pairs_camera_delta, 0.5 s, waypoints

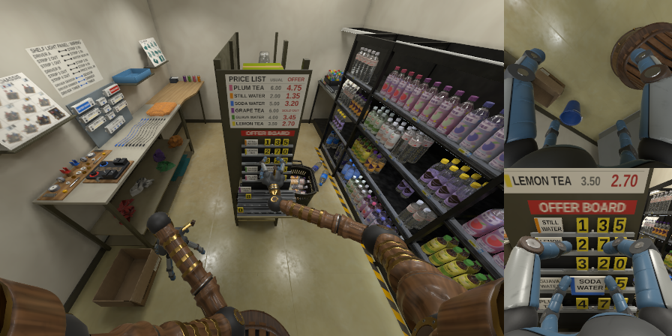R 118 -25 1022, 0 -70 71, 71 51 49, 95, tips 0 -54 178, 51 0 177, 4 60 179, -61 -4 179. L -356 416 835, 0 73 68, 100 0 0, 195, tips 0 110 179, 110 0 179, 0 -110 179, -110 0 179. Base. Head 0 43. Camera 973, 0 -73 -68

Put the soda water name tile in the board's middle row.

R: position x=-96 y=-54 z=+7 rotation rx=-2.4 ry=+0.0 rz=-0.4 grip=-14 thumb thumb_x=+0 thumb_y=+0 thumb_z=+0 index index_x=-1 index_y=+0 index_z=+0 middle middle_x=-4 middle_y=-7 middle_z=-1 ring ring_x=+7 ring_y=+4 ring_z=-1 | L: position x=+0 y=+0 z=-1 rotation rx=+0.1 ry=+0.0 rz=-0.1 | base forward=+0 left=+0 turn_left=+0.0 | head pan=-0.1 tilt=+0.0
